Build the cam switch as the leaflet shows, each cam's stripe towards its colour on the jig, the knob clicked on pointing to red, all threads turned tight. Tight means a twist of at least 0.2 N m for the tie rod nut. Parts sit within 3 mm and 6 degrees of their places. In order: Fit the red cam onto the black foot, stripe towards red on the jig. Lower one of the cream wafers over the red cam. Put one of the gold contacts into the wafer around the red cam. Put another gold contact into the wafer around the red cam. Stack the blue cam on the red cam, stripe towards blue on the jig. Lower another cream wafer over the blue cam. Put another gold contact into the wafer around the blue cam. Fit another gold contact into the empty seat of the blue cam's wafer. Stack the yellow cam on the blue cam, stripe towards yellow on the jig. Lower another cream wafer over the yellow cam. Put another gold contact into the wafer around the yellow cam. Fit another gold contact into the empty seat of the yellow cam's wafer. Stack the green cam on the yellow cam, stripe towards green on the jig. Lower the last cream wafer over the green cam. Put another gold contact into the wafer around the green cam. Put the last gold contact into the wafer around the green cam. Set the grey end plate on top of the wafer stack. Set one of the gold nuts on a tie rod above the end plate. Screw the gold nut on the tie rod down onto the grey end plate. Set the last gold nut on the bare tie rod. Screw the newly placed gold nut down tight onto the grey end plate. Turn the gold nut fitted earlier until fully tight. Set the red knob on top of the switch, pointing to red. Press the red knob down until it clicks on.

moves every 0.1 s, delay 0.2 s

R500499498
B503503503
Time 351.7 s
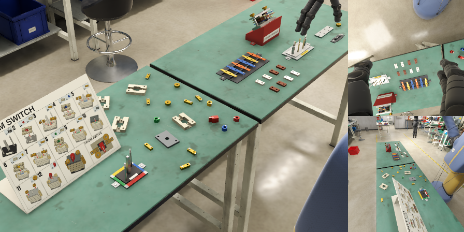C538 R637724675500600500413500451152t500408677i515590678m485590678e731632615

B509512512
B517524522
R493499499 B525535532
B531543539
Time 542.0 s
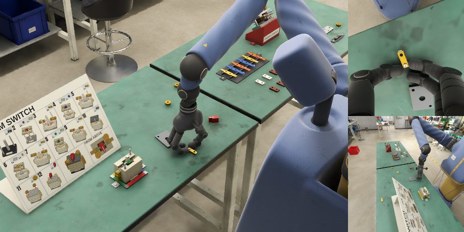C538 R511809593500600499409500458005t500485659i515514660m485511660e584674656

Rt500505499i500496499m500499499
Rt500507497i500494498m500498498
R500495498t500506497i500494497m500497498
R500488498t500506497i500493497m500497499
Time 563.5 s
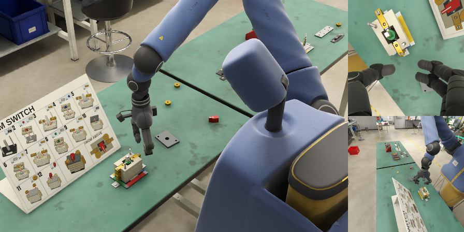C538 R474788575503600496477505597048t500464662i515536664m485534663e549639624

R529511548503553500500e541518531
R529519547504552500500e536525532
R523526538504543500500e527540538
R517529528503532500500e518549538
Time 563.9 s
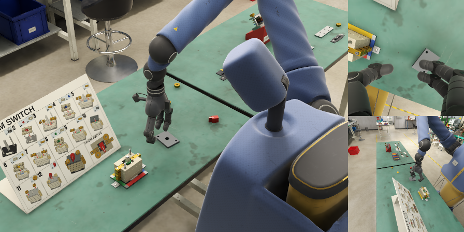C538 R486791595501600497546502589054t500461664i515537664m485537665e566644636

R510525516502519500500e509541528
R504514506502508500500e502526516
R501506500e499514508
hold
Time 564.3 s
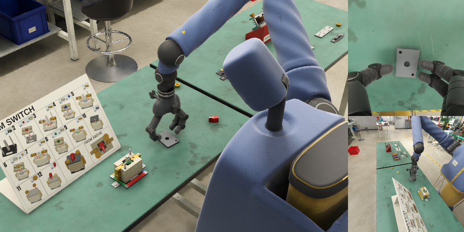C538 R492802606500600499578501563054t500461663i515537664m485537665e575661650

hold
hold
hold
R500501499
R500503499500501500500
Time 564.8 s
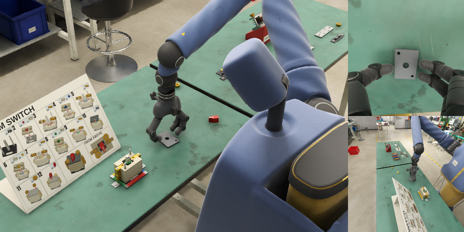C538 R492803606500600500578500563054t500461663i515537664m485537665e575664652

R499504499
R499504499
R500505499
R500505498
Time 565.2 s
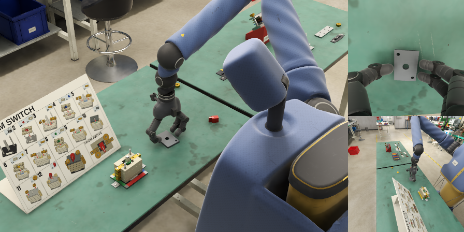C538 R492805606500600500578500562054t500461663i515537664m485537665e575665652

R500504498
R500503499
R500502499
R500499499
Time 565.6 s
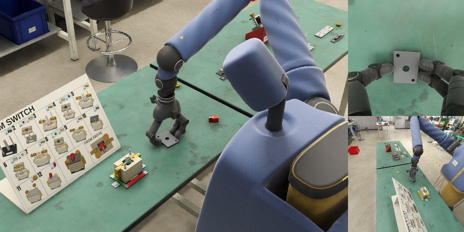C538 R492807606500600500578500562054t500461663i515537664m485538665e573667653

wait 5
Rt500505497i500495496m500495496
Rt500506496
Rt500502498i500499499m500495496
Rt500501500i500500501m500500501
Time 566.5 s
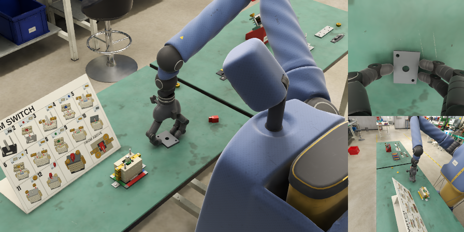C538 R492808606500600500578500562052t500462663i515537664m485537664e573667653

Rt500501501i500499501m500500502
Rt500502500i500498499m500500501
R500499499t500503499m500499500
R500498499t500503498
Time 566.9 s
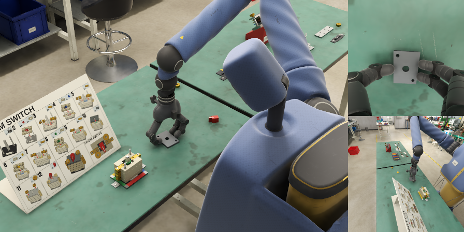C538 R492807606500600500578500562049t500464661i515535663m485535662e573667653

R500497499m500498499
R500497498
R500497498
R500496499i500498499
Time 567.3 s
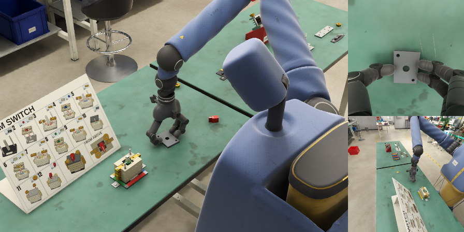C538 R492807606500600500578500562046t500465660i515534661m485534662e574667653

R500495499t500502499m500498499
R500492498t500503499i500497499
R500490498t500504499m500497499
R500488498501501500500i500496499
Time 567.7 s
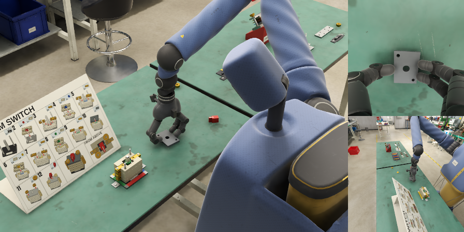C538 R492806606500600500578500562046t500465660i515534661m485534662e574666653

R498484496501503500500t500505498m500496498
R494473491500508500500i500495498
R489463483500514499500t500506497m500495498e498480488
R482459473500522499500e489476483
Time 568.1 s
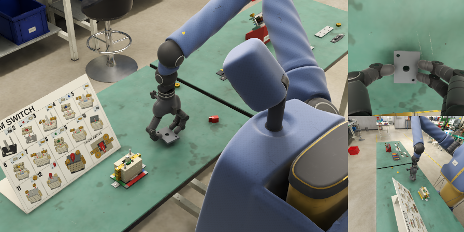C538 R492801606500600501580500560046t500465660i515534661m485534662e575663651

R476460465500528500500e481478481
R473468460500531500500e473484482
R472478458500533499500e466491484
R471489457499534499500e460499485
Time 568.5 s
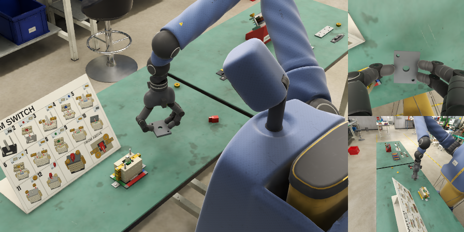C538 R485785595500600501594500533046t500465660i515534661m485534661e571653644

R470497456499534500500e458503485
R471499456500534500500e457505485
R473500458500534500500e459507485
R475502463500533501500e464509487
